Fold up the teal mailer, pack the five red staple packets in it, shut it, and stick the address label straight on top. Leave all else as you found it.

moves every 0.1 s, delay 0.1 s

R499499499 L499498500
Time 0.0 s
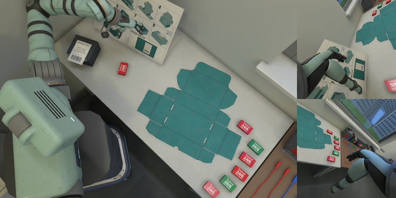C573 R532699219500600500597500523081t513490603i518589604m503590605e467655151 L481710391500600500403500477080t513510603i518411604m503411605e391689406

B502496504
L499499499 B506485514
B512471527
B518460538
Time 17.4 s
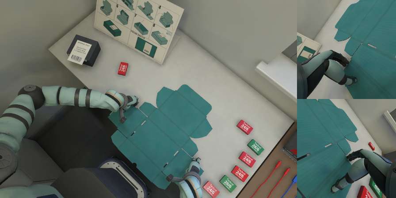C573 R546758253493599489557513581081t513490603i518589604m503590605e526715166 L479757323482597485424477439044t513489605i518432605m504432605e396694314

L501499501
R500500500
hold
Rm501501499
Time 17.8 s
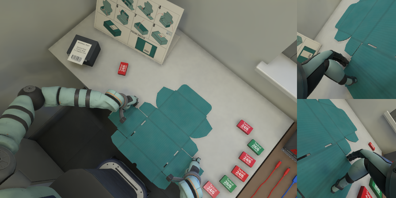C573 R546758253493599489557513581081t513490603i518589604m504589605e525714166 L479757323482597485424477439044t513489605i518432605m504432605e396694314

hold
hold
Rm500502500
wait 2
R490488509500500500500 L508485511498498499500
R479479518 L515474522496495496500
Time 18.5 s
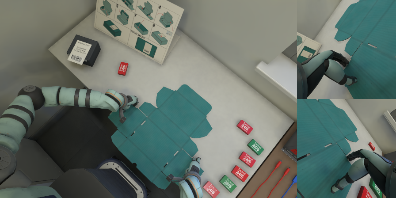C573 R544756255492599489557513581081t513490603i518589604m504591605e525715167 L480755325483597484425477438044t513489605i518432605m504432605e397693315

R467484521501499499500m500499500 L516478521491488492500
R457493521503499498500 L513487515486482489500
R453497520503499498500 L509492510484480488500
R453498519504499498500 L507494508484480487500
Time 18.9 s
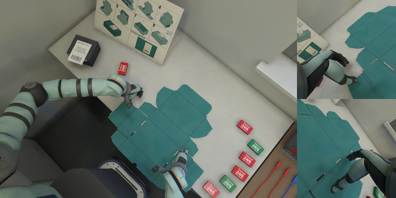C573 R528752264495600492556509582081t513490603i518589604m504590605e517719175 L487748332503593464437474427044t513489605i518432605m504432605e398692316

R453499518505499497500 L507495507484479487500
R454500517506499496500e480506512 L507497506484479488500
R460506513510499493500 L507497506484479489500
R470511508514499491500 L507497505484479489500
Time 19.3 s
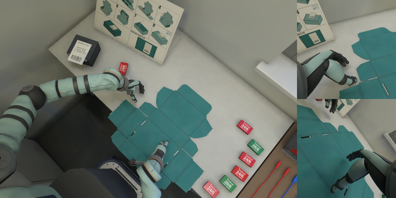C573 R508754272503600502555497583081t513490603i518589604m504590605e508722179 L491747335533579448457464417044t513489605i518432605m504432605e396695313

R482510503513499492500 L508496505484479489500
R493507499510499495500 L508497506484478490500
R499506497508499496500 L511497508484478492500
R501506497507500496500 L513498510483478494500
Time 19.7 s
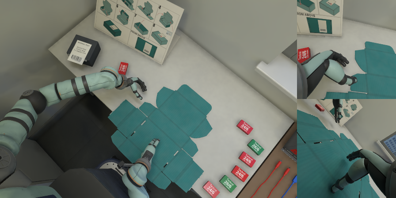C573 R504757274512598518553478582081t513489603i518589604m504590605e507723174 L496745338561558447478448418044t513489605i518432605m504432605e397699310

R500504498 L516500512481480497500
L519503514478483500500
L521507515476487503500
L519509515476491503500
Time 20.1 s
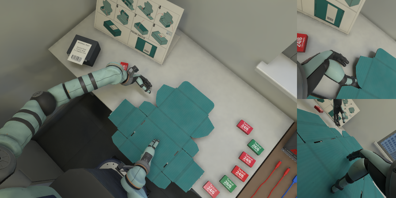C573 R504759274514597521553475581081t513489603i518589604m504590605e506723173 L504747344576540448497423437044t513489605i518432605m504432605e410698310

L511505508485495502500
hold
Rt499501500 L499498499
hold
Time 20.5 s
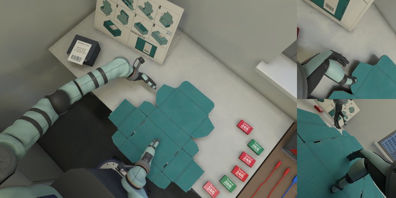C573 R504759273514597521553475581081t513489603i518589604m504590605e506723173 L507748347577534446501415448044t513489605i518432605m504432605e418695310

hold
hold
hold
R501499499
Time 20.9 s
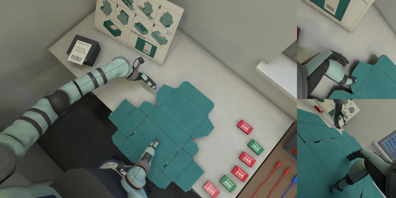C573 R504759274514597521553475581081t513489603i518589604m504590605e506723173 L507748347577534446501415447044t513489605i518432605m504432605e418695310

R501499499
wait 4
Rt499502500
hold
hold
Rt500503500
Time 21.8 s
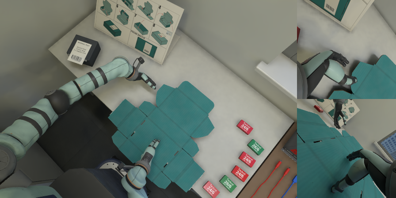C573 R504759273514597521553475581081t513490603i518589604m504590605e507723173 L507748347577534446501415447044t513489605i518432605m504432605e418695310

Rt500504501
Rt500504501
Rt500505501
hold
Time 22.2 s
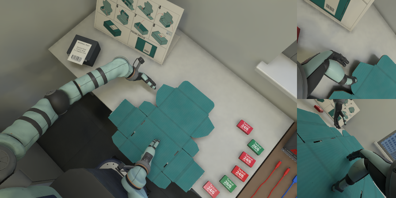C573 R504759273514597521553475581081t513493603i518589604m504590605e507723173 L507748347577534446501415447044t513489605i518432605m504432605e418695311

hold
Rt500501500 L511498488
Rt501501500 L523498478
R499499500496500503500 L527498474
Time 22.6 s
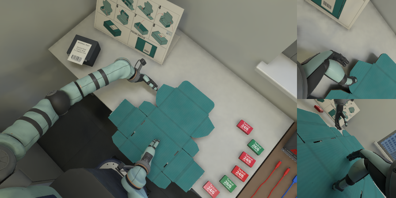C573 R504759274514597521553475581081t512494603i518589604m504590605e507723173 L512748342577534446501415447044t513489605i518432605m504432605e420696309

R498500501491500506500 L525498475
R497500502489500507500t501499500 L514498485
R496499503488500507500t500496500 L504498495
R496500503488500507500e498498520
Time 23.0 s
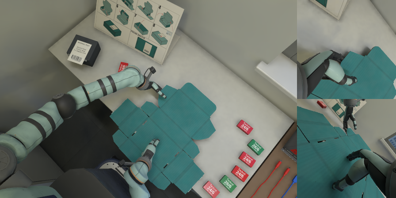C573 R503759274504600506554493584081t513494603i518589604m503591604e504723179 L519748336577534447501415447044t513489605i518431605m504432605e424696307

R497501503489500507500t500497500m500498501e504496519 L499495498
R498501501493500505500t500498500 L496482495i500501500
Rm502496502 L493468491
R499503499499499501500t500499500 L489463486501501499500
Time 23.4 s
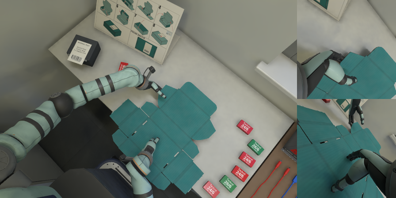C573 R502758275498600497555504584081t513490603i518589604m501592604e505722184 L518742334577534447502415447046t513489605i518431605m503430605e418696309

R499503499m503495503 L485464483502502499500i500502500
Rm504494503 L482468479504502499500i500502500m500504500
L480471475506502499500
Rm504494502 L477475473507503499500m500506499
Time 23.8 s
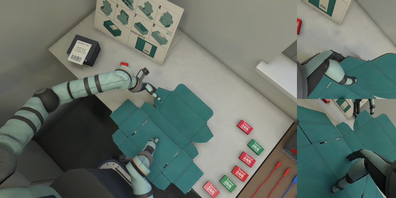C573 R502758275499600497555503584081t513489603i518589604m502591605e505722184 L510728325577537448500419441046t513489605i518432605m503428606e405695313

Rm504494502 L475480471506504499500m500507499
L474487469506504499500i500499500m500507499
Rm504495502 L474493468506504499500m500507499
L473497468505503499500
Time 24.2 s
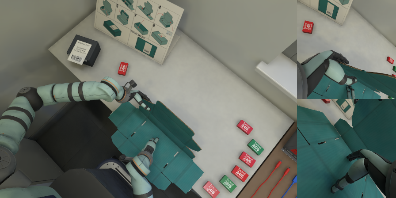C573 R502758275499600497555503584081t513489603i518589604m503590605e505722184 L499723313575542449496426433044t513489605i518432605m504432605e391696312

L473501468505503499500m500505499
L474506469506503500500
L476510472505503501500
Rm502498501 L486507482503502501500
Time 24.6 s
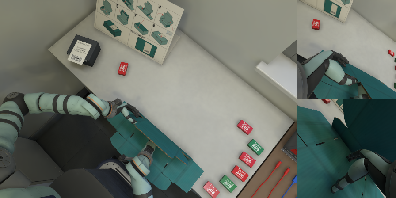C573 R502758275499600497554503584081t513489603i518589604m505586606e505722184 L487725300573546450493432427045t511490605i518432605m505433605e380698307

Rm501500501 L498502496m499503500
L513494515496499501500t504499500m498503500
Rm501501500 L526488530492497502500m498502500
Rm500502500 L532490538491496502500t504498499
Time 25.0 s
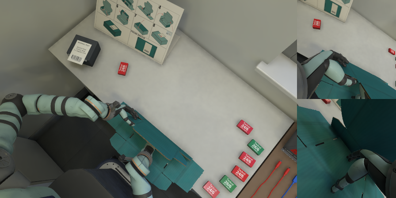C573 R502758275499600497554503584081t513489603i518589604m505587606e505722184 L491724305574545449494429430044t513490605i518432605m504435605e384697310

L531495541491496502500m499499500
Rm500503500 L527505541492497502500t499500500
Rm500504500 L522514540492497502500m499498500
Rm500505500 L513523537492497501500
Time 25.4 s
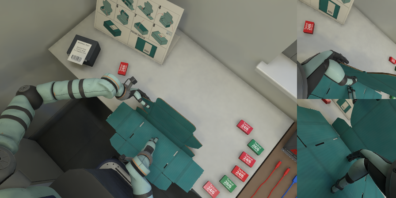C573 R502758275498600497554503584081t513489603i518589604m505587605e505722184 L503726323574540446500420440044t513489604i518432605m503434605e398693315

Rm499505501 L502529533493498502500m501498500
Rm499505501 L484529524494499503500
Rm499505501 L471528513495500504500
L475534499496499504500
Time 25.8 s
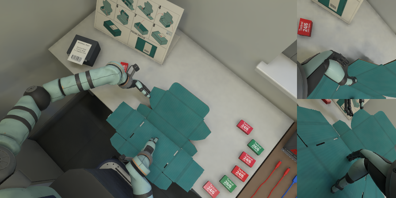C573 R502758275498600497554503584081t513489603i518589604m504589605e505722184 L497738333574537443503414448045t513490604i518432605m503432605e399695313

Rm499505500 L487537490497498503500
L496524491498499502500
L500508496
hold
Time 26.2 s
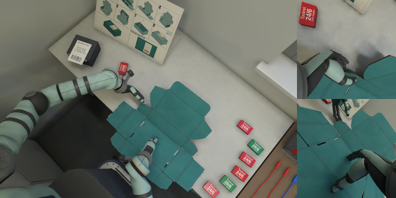C573 R501758275498600497554503584081t513489603i518589604m504591605e505722184 L494749330573537443507413452045t513490604i518432605m504432605e398699310

Rm499502500
Rm499501500
hold
Rm500499501 L501498499
hold
Rm500498501 L501498499
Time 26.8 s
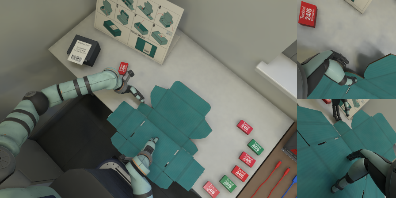C573 R502758275498600497554503584081t513489603i518589604m503592605e505722184 L494749330573537443507413452045t513490604i518432605m504432605e398699310

hold
Rm500497501
hold
R501502500496502504500m500496502e503498508 L503499492502498502500
R501499502491505509500e507494518 L508501480504496505500
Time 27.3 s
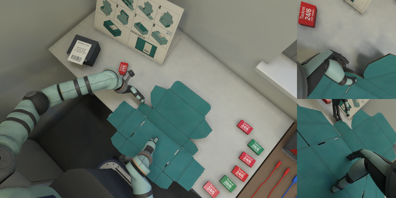C573 R502758275497600496555506584081t513489603i518589604m503592605e505722185 L495749329573539444508413451045t513490604i518432605m504432605e398699310

R501497503487508512500m500496502e509491526 L505497473504496505500e496505495
R501497503486509513500m500495502e511489528 L495489472502496502500
R502498504486508514500e512488527 L491485472500495500500
R502498504485508514500m499494502e513486527 L497484469499495500500
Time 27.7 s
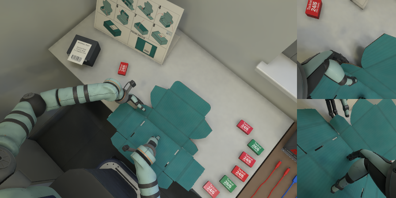C573 R501755277478596480561529574081t513490603i518589604m504591604e510717196 L494746318576544451516416448045t513490604i518432605m504431605e393700308

R502499503485509514500e514484526 L507487469499495500500
R503499503486509514500m500495503e516482524 L517492470500495500500m500501501
R503500503486509514500m500495503e517480524 L525498476500495500500
R503500502486509514500m500496503e517478523 L529505485500495500500
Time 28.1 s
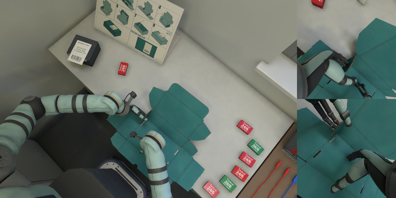C573 R502752280459584466561553558081t513490603i518589604m503586606e517709207 L500743306579544458520416450045t513490604i518431605m504432606e397704306

R504499503486509514500e516476523 L524507492500496500500i500501500
R505499504486509514500m500502500e508479523 L512503496
R503500503489507511500m500504499e501486517 L491497502498498499500i500501500
R500501500494504505500m500505499 L467490509496496498500m500500499
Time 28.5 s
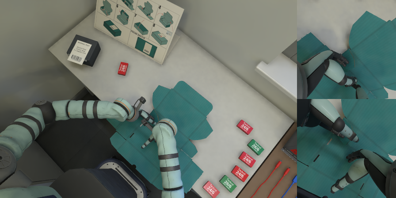C573 R503751282440569458555573540081t513490603i518587605m503585607e521701216 L505745305581543461522415452044t513490604i518432605m504432606e401705304

Ri500503499m500505499 L450489513495494497500
Ri500504499m501506499 L443494513495493497500
Rm501506498 L444499505494493497500
Ri500504498m501506498 L451501493494493496500
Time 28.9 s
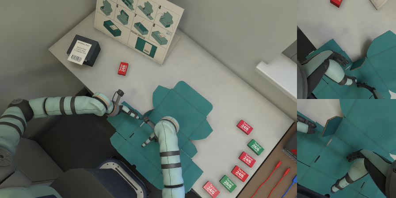C573 R503750282440568458556574539081t513490603i518588605m503587606e521700216 L482742310587537466523411461044t513490604i518432605m504432605e377702303

Ri500503498m501506498 L456503479495493496500
Ri500502499m500506499 L457505467495494497500
R501503497i500499501m500507499 L459506460494494497500e457506453
Ri500497502 L462507459494493497500e462513437
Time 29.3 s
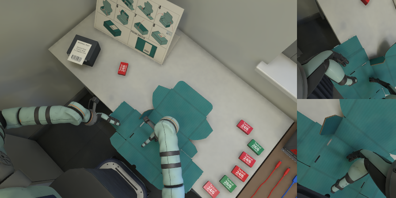C573 R503750282439568458555574539081t513489603i518588604m504587606e521700217 L463744297592529473521407471044t513490604i518432605m504432605e356702288

Ri500497501 L471510458494493497500e473515429
Rm500508498 L483515455494493497500e487516427
Ri500501499m500509498 L497519456495493497500e502518428
Ri500504499 L511520462495493497500e515518440
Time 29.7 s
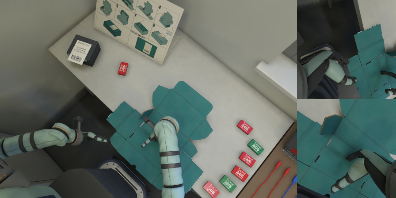C573 R503750282440568458555574539081t513489603i518585605m504587605e521700217 L455751279595523481519404481044t513490604i518432605m504432605e350709256

Ri500504499m499510499 L522518469494493497500e525517451
Ri500503499 L529516475494493497500e533517456
Ri500504499m499510499 L532511488496494498500e535516472
L533504506498495498500
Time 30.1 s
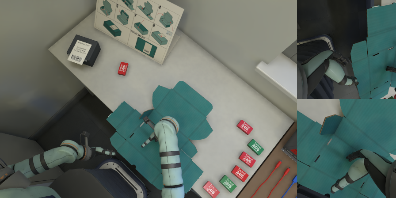C573 R503750282439568458555574539081t513489603i518587605m504588605e521700217 L466758269598517489516402491044t513490604i518432605m504432605e363717238

Rm499511498 L526491512501497499500
Ri500503499m498511498 L512476507505499500500
Ri500504498 L507468505508502503500
L511467509510505505500
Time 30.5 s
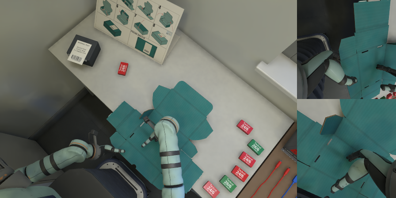C573 R503750282440568458556573539081t513489603i517587605m504587605e521700217 L474750273598519491517403485047t513490604i517428605m504431605e370720238

Ri501505498m499513498 L518472516511508507500i501505500
Rm498513498 L524479522511510510500i502507500
Ri501503499m498513499 L529488525510511513500i502509500
Ri500501500m498512499 L531498525508512515500i502511500
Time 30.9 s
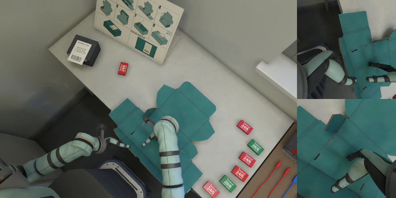C573 R503749283441569458557572540081t513489603i518589604m504591604e521700217 L481743281592536482529410468048t513490604i515425605m504432605e384725249

L525500519505509513500i503512500e538503534
Ri500499500 L512499509503504506500i502509500e518501519
Rm498508499 L493497497500502497500i503506500e489500500
L472494486497501489500i503503500e459497485
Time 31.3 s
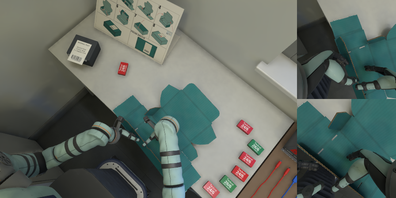C573 R504750283441569458556573540081t513489603i518589604m504592605e521700217 L486744285586545476534414463042t513490604i517437605m504432605e392725257

L459498484494501486500i502500500e442490481
Rm498508500 L455510490490502488500i501498501e440485488
Rm498507500 L465514496491503492500i500496501
Rm498506500 L483507499i499495500
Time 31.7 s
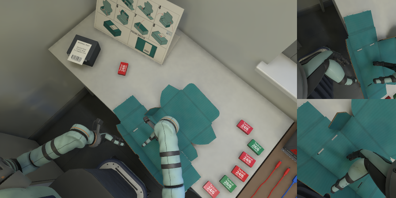C573 R503749283441569459556572540081t513489603i518589604m503593605e521700217 L469746280592527470518406473043t513489604i519436606m504432605e369720251

Rm498505500
Rm498505500 L501499499500500500500
Rm498505500
hold
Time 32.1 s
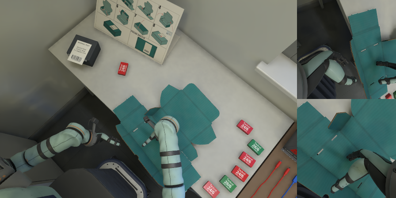C573 R504750283441569458556572540081t513489603i518589604m503590606e521700217 L469747280592526469518405473044t513489604i518432605m504432605e368720251

Rm498506499
hold
L500499499
Rm499506499
L499499499
hold
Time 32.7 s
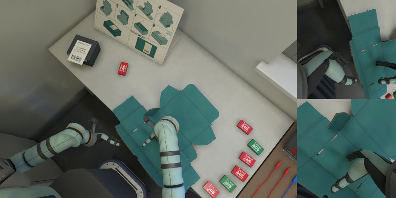C573 R503750283440569458556573539081t513489603i518589604m503590605e521700217 L468747280592526469518405473044t513489604i518432605m504432605e368720251

L500499499
L500499501499501501500
Rm499506499 L498502515493505503500
L496504529487509505500
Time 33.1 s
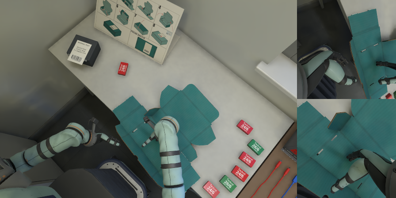C573 R503750282440568458556573539081t513489603i518589604m503590605e521700217 L468747281591526467518405475044t513489604i518432605m504432605e368720256

L495504537484512507500
L497502537484512507500
L509494529491510506500
Ri500501500 L523486518499510504500
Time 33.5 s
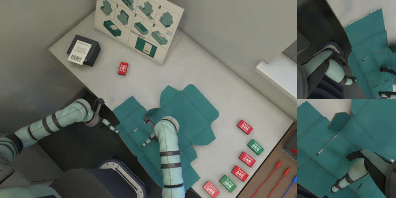C573 R503750283440568458556573539081t513489603i518588604m503589605e521700217 L467749296581525447525403493044t513489604i518432605m504432605e374715282

Rm500508500 L531485506503511504500e535494532
L534487497505511505500e538495525
Rm500507500 L532490486505512505500e536496518
L527495478505512504500
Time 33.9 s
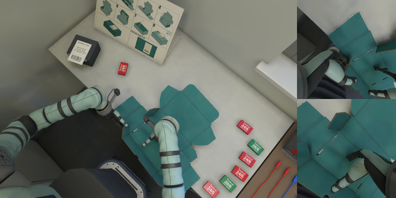C573 R503750283440568458556573539081t513489603i518589604m503589605e521700217 L480744298569532436530406484045t513489604i518432605m504432605e389712294

Rm501508499 L519501471505512504500
L511504468504511503500m500500501
L504503479502507502500
L499500495501502501500
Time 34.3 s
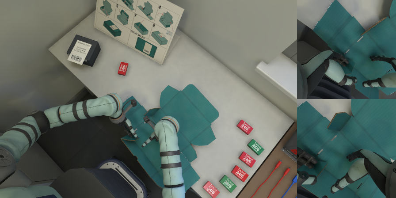C573 R503750282440568458556573539081t513489603i518589604m503589606e521700217 L486745286556540427531409473044t513489604i518432605m504432605e397712295

Rm500509499 L492493515504499503500
L487487531508499505500e495486518
L488487542510499506500m499500500e499482521
Rm500509498 L492489546510499507500e504481522
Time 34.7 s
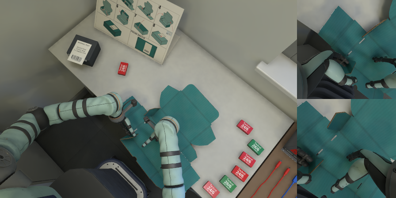C573 R503750282440568458556573539081t513489603i518589604m503589605e521700217 L482742295554549431536413466044t513489604i518432605m504432606e395707302

L500493546510499507500
L509498544510498506500
L517504542511498506500m501500500
L521508540511498507500
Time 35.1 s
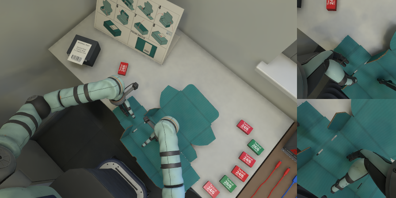C573 R503750282440568458556573539081t513489603i518589604m503589605e521700217 L484741316549564441545423455044t513489604i518432605m503432606e403700309

L521511536511498507500
Rm500509499 L520514531511499506500
L518518525511499506500
L515521518510498506500
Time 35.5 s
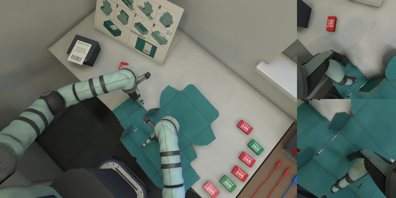C573 R503750282440568458556573539081t513489603i518589604m503589605e521700217 L492747332543576452553435445044t513489604i518432605m504432606e419696310

Rm501510499 L507518507507499504500
L498514498
L493508493
L491502491
